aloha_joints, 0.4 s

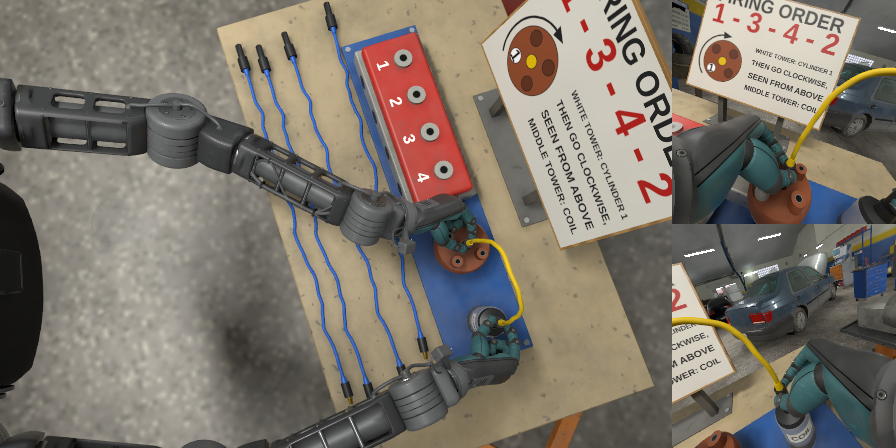R joints 71 23 -59 46 -122 33 -113, 854 -183 992, 40 67 -63, 87 -50 3, 2, tips 15 36 124, 16 63 125, 7 45 63, -10 43 56. L joints 69 -1 -58 43 13 -47 107, 827 -28 971, 50 -57 -66, -77 -64 -3, 3, tips 18 -35 124, 16 -61 125, 7 -45 62, -10 -44 55. Torso joints 299. Base. Camera 572 -111 1956, 2 15 -99, 99 -13 0
[1.207, -0.024, -1.005, 0.755, 0.228, -0.820, 1.876, 0.03, 0.018, -0.035, 0.124, 0.016, -0.061, 0.125, 0.007, -0.045, 0.062, -0.010, -0.044, 0.055, 1.248, 0.399, -1.030, 0.807, -2.129, 0.581, -1.974, 0.02, 0.015, 0.036, 0.124, 0.016, 0.063, 0.125, 0.007, 0.045, 0.063, -0.010, 0.043, 0.056, 0.299, 0.000, 0.000, 0.000]

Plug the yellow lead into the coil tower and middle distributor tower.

[1.207, -0.025, -1.006, 0.752, 0.228, -0.818, 1.875, 0.13, 0.017, -0.026, 0.124, 0.016, -0.069, 0.126, 0.007, -0.045, 0.063, -0.010, -0.043, 0.056, 1.248, 0.399, -1.030, 0.808, -2.129, 0.581, -1.975, 0.11, 0.015, 0.028, 0.124, 0.015, 0.069, 0.125, 0.007, 0.045, 0.064, -0.010, 0.043, 0.056, 0.299, 0.000, 0.000, 0.000]
